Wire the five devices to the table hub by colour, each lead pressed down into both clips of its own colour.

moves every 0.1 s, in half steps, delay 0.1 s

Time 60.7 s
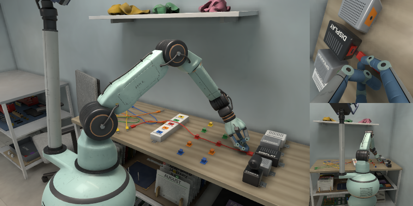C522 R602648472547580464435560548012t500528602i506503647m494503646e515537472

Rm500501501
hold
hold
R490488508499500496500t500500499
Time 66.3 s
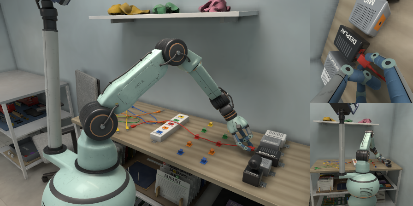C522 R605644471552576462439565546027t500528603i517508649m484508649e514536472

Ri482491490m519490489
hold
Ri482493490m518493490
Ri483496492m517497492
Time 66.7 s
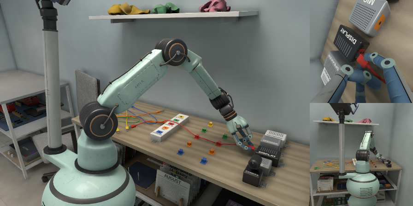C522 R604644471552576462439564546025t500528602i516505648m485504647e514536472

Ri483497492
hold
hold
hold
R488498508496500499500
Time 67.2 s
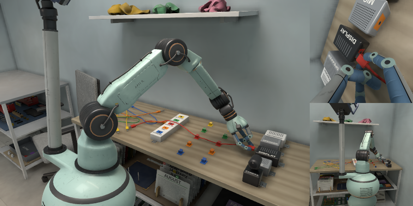C522 R604644471552576462439564546025t500528603i516504648m485504647e514536472

R474500518492498501500
R471508521492498501500
R480514516494498500500
R497518503
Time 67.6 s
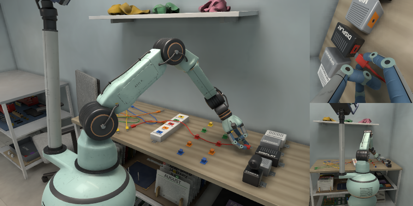C522 R600645474552575458438567542025t500528603i516504648m485503647e513536475

R510518492
R510512492
hold
hold
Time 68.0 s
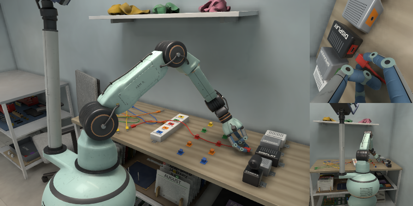C522 R601648473552574458438567541025t500528602i516504648m485503647e514539475

hold
Ri489499498m510500498
Ri480494489m520494489
hold
hold
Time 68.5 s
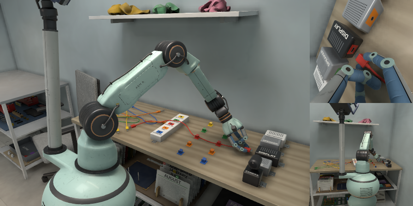C522 R601648473552574458438567541025t500528603i516503648m484503648e514539475

Ri481498490m520498490
Ri481499491
hold
hold
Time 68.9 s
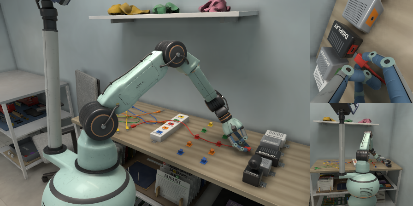C522 R601648473552574458438567541024t500528603i516501646m485500646e514539475

hold
Ri479496489m521497488
Ri479496488m521496488
hold
Rm521498490
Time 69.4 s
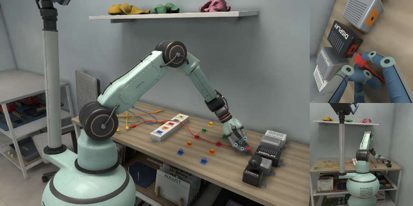C522 R601648473552574458438567541024t500528602i516500646m485499645e514539475

Ri479498489
hold
hold
hold
hold
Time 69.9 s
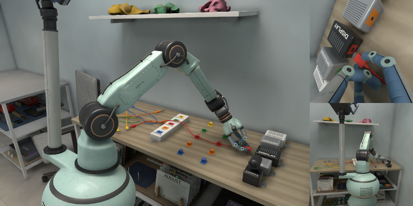C522 R601648473552574458438567541024t500528603i516500645m485499645e514539475

R501500497504500505500
R502502495507500508500
R502502495508500510500
R502502495508498510500
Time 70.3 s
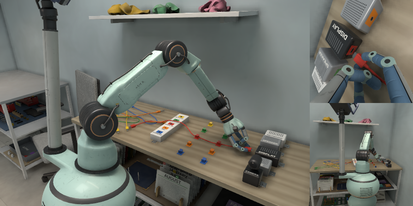C522 R601648473549578461436563544024t500528602i516500645m485499645e515538474

R502502495510498509500
R504500494508500510500
R505500496
R507500495503500501500
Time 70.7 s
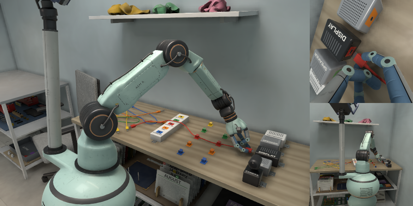C522 R602649472544583465431556547024t500528603i516500645m485499645e516537471

R508500493
R508500493
R506500494
R507500495
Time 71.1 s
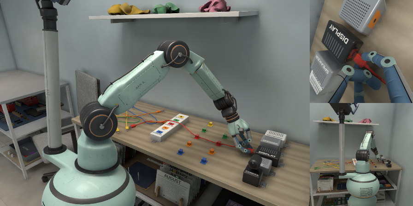C522 R603649471544583466431555547024t500528602i516500645m485499645e516538470

hold
hold
hold
R502500499
hold
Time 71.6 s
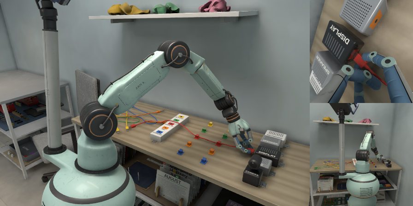C522 R604649471544583466431555547024t500528603i516501645m485499645e517538470

R504500499
hold
R505500496
hold
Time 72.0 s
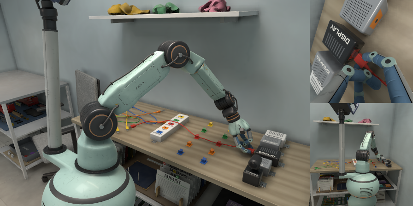C522 R604649471544583466431555547024t500528603i516501645m485499645e517538470

hold
R500500500
R496500501
hold
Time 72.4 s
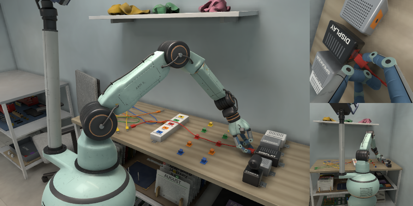C522 R604649471544583466431555547024t500528602i516502645m485499645e517538470

hold
R496500501497496497500
R494500502496492495500
hold
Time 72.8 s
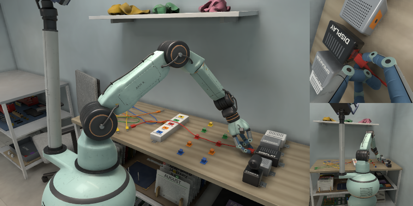C522 R603649471545583466431556546024t500528603i516501645m485499645e516538470

R502500499
R506502498
R505500496
R505500496
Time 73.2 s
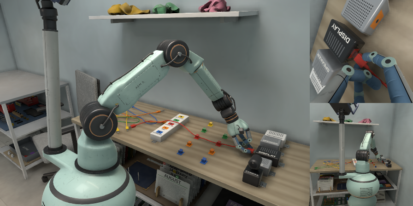C522 R604649471547582466431557544024t500528602i516501645m485499645e516537471

R505500496
hold
hold
R500500500
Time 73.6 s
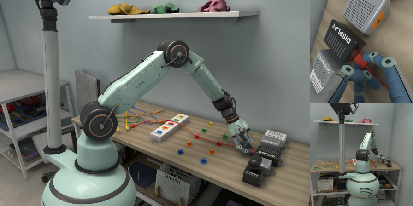C522 R604649471547582467431557544024t500528603i516502645m485499645e516538470

R497498503
hold
hold
R502500499
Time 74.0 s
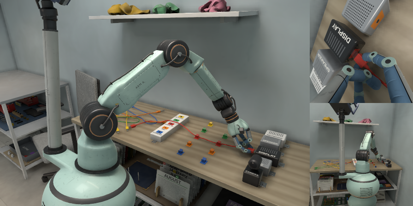C522 R604648471547582466431557544024t500528603i516501645m485499645e516537471

R504500499
R504500499
R503498497
R505500496
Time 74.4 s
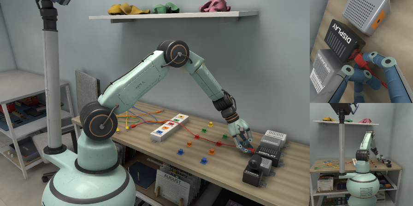C522 R604648471547582466431557544024t500528602i516502645m485499645e516538470

R505500496
R505500496
hold
hold
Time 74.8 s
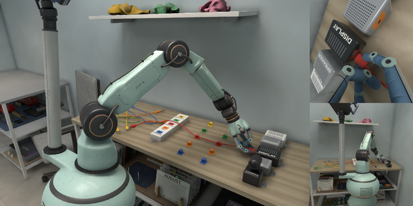C522 R604648471547582467431557544024t500528603i516502645m485499645e516538470

R503502497
R502502495498500501500
R504502494495500504500
R505502496493500505500
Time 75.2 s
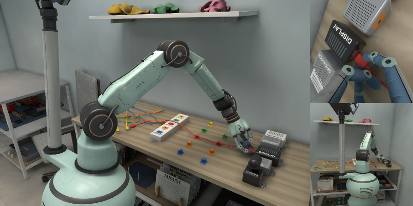C522 R604648470547582466431557543024t500528602i516503645m485500645e516538470

R505502496491500505500
R505502496491500505500
R505502496498500501500
R504502494507500495500
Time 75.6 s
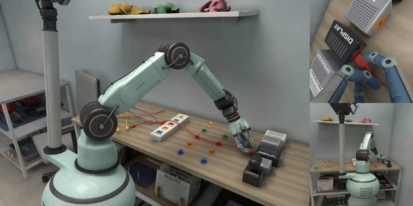C522 R604648470543582462428557540024t500528603i515503645m485500645e517540471

R504500492510500492500
R504500492510500492500
R504500492512500492500
R504502492510500492500
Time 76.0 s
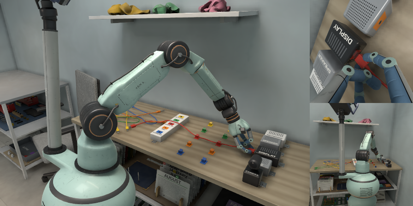C522 R605648470547582467431557543024t500528603i515503645m485500646e516538470

R504502494501500497500
R507500495493502505500
R507500495490502508500
R505502496492500507500
